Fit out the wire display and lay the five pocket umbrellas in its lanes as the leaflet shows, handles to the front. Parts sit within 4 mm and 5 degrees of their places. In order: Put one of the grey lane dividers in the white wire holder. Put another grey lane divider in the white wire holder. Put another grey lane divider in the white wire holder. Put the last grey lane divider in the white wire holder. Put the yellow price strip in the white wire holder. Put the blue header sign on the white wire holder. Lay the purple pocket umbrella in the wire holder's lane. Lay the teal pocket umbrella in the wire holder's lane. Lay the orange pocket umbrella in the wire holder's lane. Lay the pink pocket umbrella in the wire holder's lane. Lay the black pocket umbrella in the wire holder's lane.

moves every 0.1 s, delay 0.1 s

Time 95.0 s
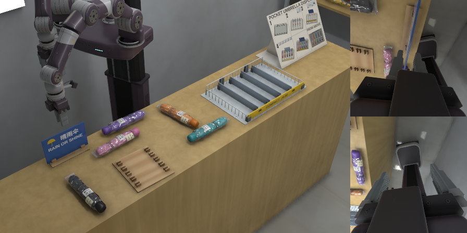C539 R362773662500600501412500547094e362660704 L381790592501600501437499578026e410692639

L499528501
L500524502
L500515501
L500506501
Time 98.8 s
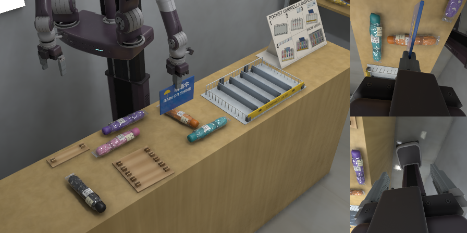C539 R362773662500600501412500547094e362660704 L501783647499600500437500577004e475666672

L541496553
L539496555
L537496556
L536497557
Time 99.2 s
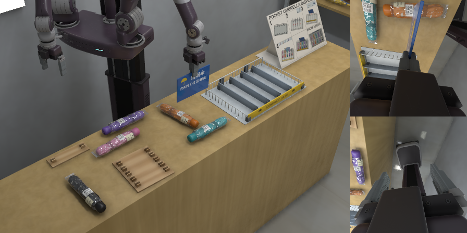C539 R362773662500600501412500547094e362660704 L520782669499600499437500577004e484666683

L535497557
L534497554
L530497549
L523497538
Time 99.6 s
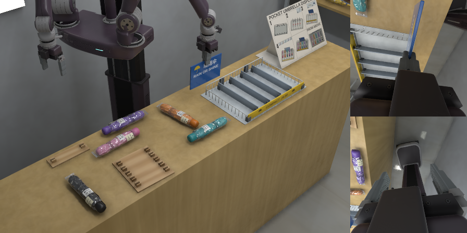C539 R362772662500600501412500547094e362660704 L535781691499600499437500577004e493669695

L515498526
L508498513
L502498505501499500500
hold
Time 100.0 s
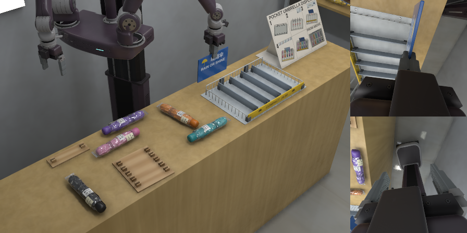C539 R362772663500600501412500547094e362660704 L543780703500600500437500577004e496672701

L499499500500500500500
hold
hold
hold
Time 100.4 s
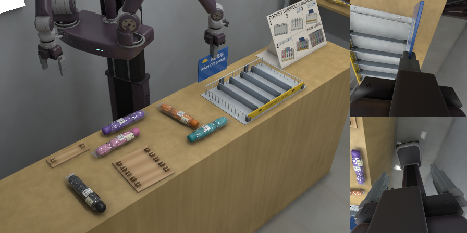C539 R362772662500600501412499547094e362660704 L543781703500600500436500577004e497672701

hold
L498498499
hold
hold
L498499500
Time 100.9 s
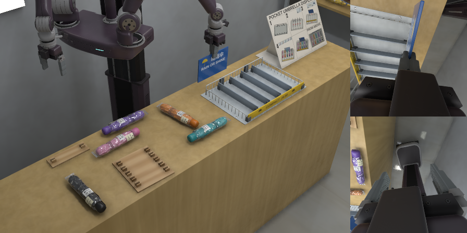C539 R362772662500600501412499547094e362660704 L543780703500600500436500577004e497672701

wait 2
B497501500
B488505500
B475510500
B462515500
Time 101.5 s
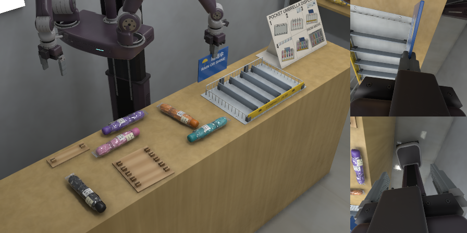C539 R363773663500600501412500547094e364660706 L544780704500600500436500577004e498672702

B453519500
B446521500
B444522500
B446522500
